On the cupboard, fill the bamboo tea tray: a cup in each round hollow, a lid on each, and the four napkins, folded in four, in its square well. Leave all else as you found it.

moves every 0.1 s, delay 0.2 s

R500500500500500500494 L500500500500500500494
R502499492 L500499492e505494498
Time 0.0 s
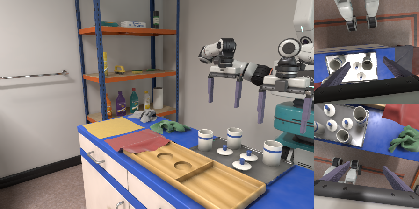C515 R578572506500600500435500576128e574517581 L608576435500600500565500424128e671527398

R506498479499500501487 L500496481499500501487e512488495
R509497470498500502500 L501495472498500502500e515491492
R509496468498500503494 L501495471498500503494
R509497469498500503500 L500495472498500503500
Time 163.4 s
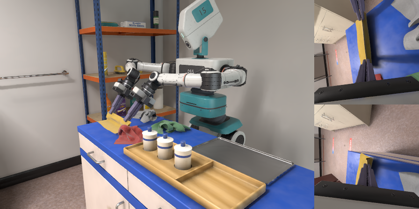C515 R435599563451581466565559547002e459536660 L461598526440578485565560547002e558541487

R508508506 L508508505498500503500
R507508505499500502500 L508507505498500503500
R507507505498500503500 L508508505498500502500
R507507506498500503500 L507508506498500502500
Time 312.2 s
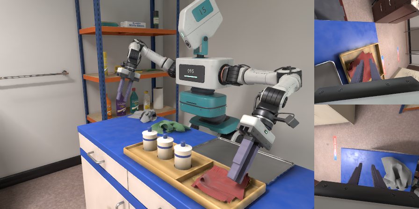C515 R450580569471594481578534552035e469504656 L553599390449579465433438459020e632539473

hold
hold
hold
L500501500
hold
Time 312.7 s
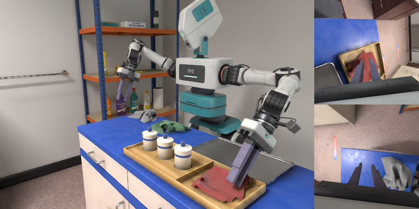C515 R450580569471594481578534552035e469504656 L553600390447579468433438460020e631540473

L500502500
hold
L500501500
L499501499
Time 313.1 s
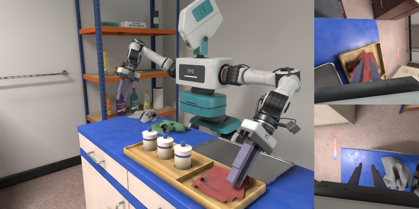C515 R450580569471594481578534552035e469504656 L553601390447579468433438460020e631540473

L497502499
L495502498
L495502498
L495502498
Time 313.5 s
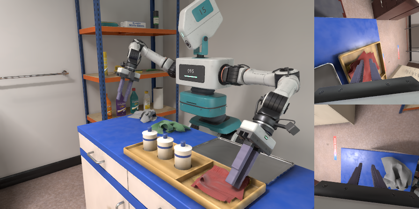C515 R450580569471594481578534552035e469504656 L552602389447579468433438460020e630540472

L495502499
L496502499
hold
hold
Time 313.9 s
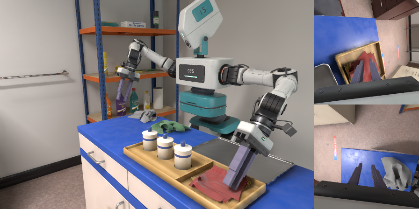C515 R450579569471594481578535552035e469504656 L550602389447579468433438460020e628540472

hold
L500495500
L500490500
L499490500
L500492499500499500500
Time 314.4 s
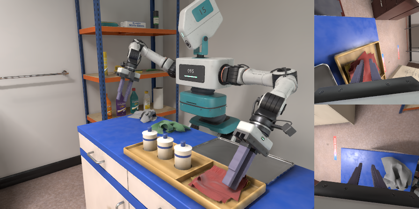C515 R450580569471594481578534552035e469504656 L550601389447579468432438460020e628540472

L500495494499497501500
L500498488497494501500
L502501481496492501500
L502500477496492501500
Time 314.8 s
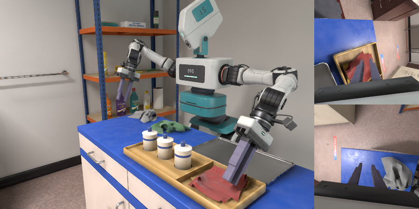C515 R450580569471594481578534552035e469504656 L550598387448578466434438459020e628539472

L502500480497493501500
L500500485497493501500
L501503491
L500506498
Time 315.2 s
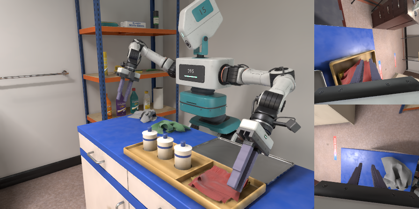C515 R450580569471594481578534552035e469504656 L550598379451575457440434455020e624539471

L500509500
L500510500
L500506500
L500502500
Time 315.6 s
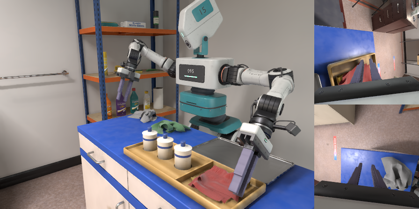C515 R450579569471594481578535552035e469504656 L550600377452574454442433453020e623540471

hold
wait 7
L501502501
hold
hold
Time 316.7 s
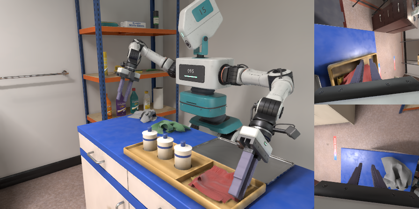C515 R450580569471594481578534552035e469504656 L550602377452574454442433454020e623541471

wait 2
L501501500
hold
L499501500
L497501498
L495501497
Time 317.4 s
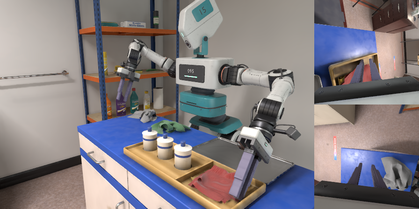C515 R450579569471594481578534552035e469504656 L551603377452574453442433454020e624541471

L495501496
L495501496
L495501496
L495501496
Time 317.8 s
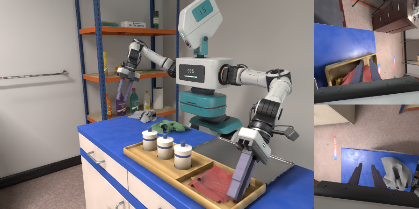C515 R450579569471594481578535552035e469504656 L549603376452574454442433454020e621541470

L495501495
L495501496
L495501496
L496501496
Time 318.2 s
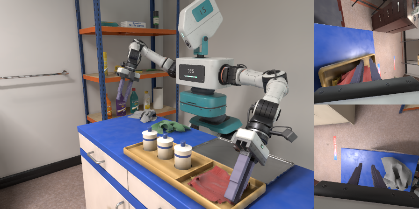C515 R450579569471594481578535552035e469504656 L547603374452574454442433454020e617542469

hold
hold
hold
hold
L500494500
